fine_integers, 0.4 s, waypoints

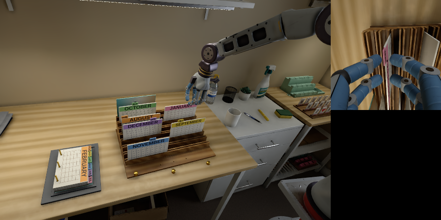R 654 -511 981, 13 -13 -98, -18 97 -15, 11, tips 19 -13 146, 18 14 146, -18 14 146, -18 -14 146. Base. Camera 950 209 1458, -19 -79 -58, -98 16 10
65414,-51098,98139,-2815,29990,-2125,1143,1855,-1345,14628,1842,1397,14624,-1842,1401,14633,-1842,-1353,14609,0,0,0

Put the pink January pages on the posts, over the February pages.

65370,-51111,96580,-2833,30008,-2245,558,1855,-945,14628,1842,997,14624,-1842,1001,14633,-1842,-953,14609,-2,1,0
